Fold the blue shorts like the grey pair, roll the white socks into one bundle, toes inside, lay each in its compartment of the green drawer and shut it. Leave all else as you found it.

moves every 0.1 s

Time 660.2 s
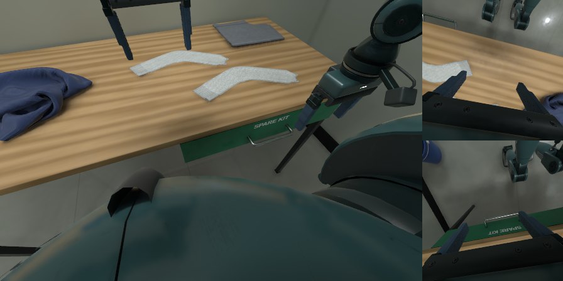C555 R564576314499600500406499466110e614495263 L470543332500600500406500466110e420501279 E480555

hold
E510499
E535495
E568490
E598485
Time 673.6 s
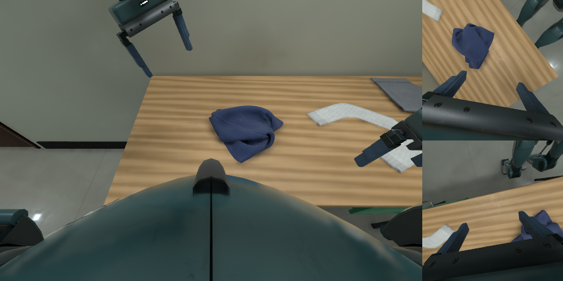C554 R589576285499600501400499500110e619495220 L472553342530595495425521438110e400512295 E500554

L478509507497486494500
L480509508497486494500
L482510508497486494500
L484511507497487494500
L486513507495488493500
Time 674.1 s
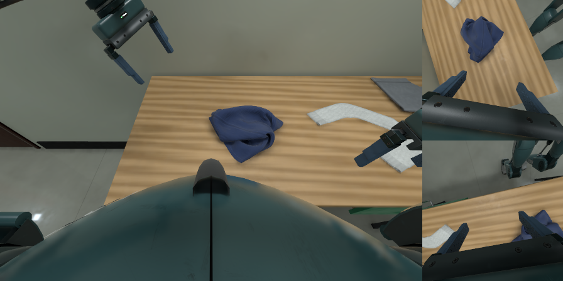C554 R589576285499600501400499500110e619495220 L461559346543590499448524418110e390518290 E500554

L488514508493489492500
L489518510492489491500
L489521511492489491500
L489523511492489491500
L490524512492489490500e497514500
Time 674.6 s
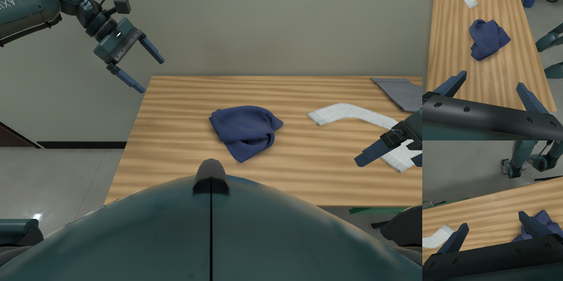C554 R589576285499600501400499500110e619495220 L455570351558581497470518406110e386527288 E500554

L491525512491489490500
L491526512492489491500
L492526512492490491500
L493524512493491491500
L494521511494491492500
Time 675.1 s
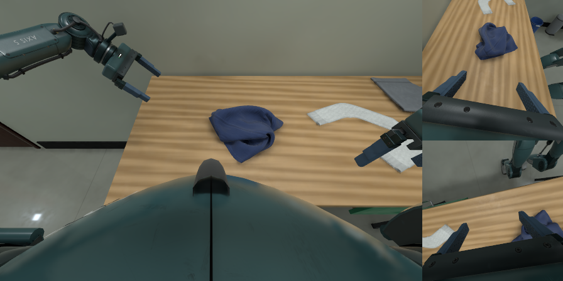C554 R589576285499600501400499500110e619495220 L450583358572570498490506401110e386536289 E500554

L495519509494492494500
L495515508495494495500
L496512506497496496500
L498507503498497498500
hold
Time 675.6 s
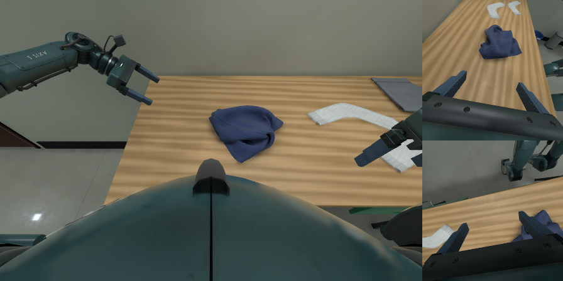C554 R589576285500600501400499500110e619495220 L448590361576564500500500400110e387542290 E500554

L500500500500500500500
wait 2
B501500500
B510500500
B524500500
B535500500
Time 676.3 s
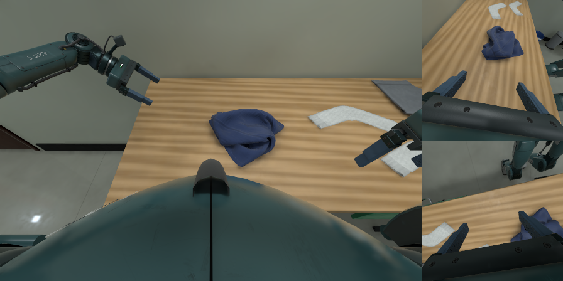C554 R589576285499600501400499500110e619496219 L448589361576564500499500400110e387542289 E500554

L500502503 B536500501
B524500501
hold
hold
hold
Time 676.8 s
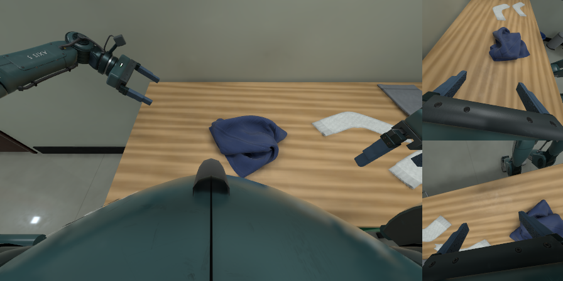C554 R589576285499600500400499500110e619495221 L448589361576564499499500400110e388542290 E500554

hold
hold
hold
hold
hold
